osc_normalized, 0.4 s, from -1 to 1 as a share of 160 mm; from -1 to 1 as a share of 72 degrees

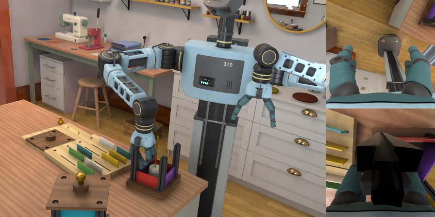R 475 -188 67, 0 0 -100, 16 99 0, 0, tips 19 -5 130, 19 9 131, -19 8 131, -19 -6 130. L 370 169 277, 0 0 -100, 0 -100 0, 112, tips 19 66 131, 19 -66 131, -19 -66 131, -19 66 131. Base. Camera 1513 147 712, -90 -24 -36, -28 96 8

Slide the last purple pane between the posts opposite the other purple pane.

[0.000, 0.000, 0.000, 0.000, 0.000, 0.000, 0.81, 0.000, -0.125, 0.035, 0.000, 0.147, 0.055, 0.000, 0.149, 0.052, 0.000, -0.137, 0.049, 0.000, 0.000, 0.000, 0.000, 0.000, 0.000, -1.00, 0.000, 0.000, 0.000, 0.000, 0.000, 0.000, 0.000, 0.000, 0.000, 0.000, 0.000, 0.000, 0.000, 0.000, 0.000]
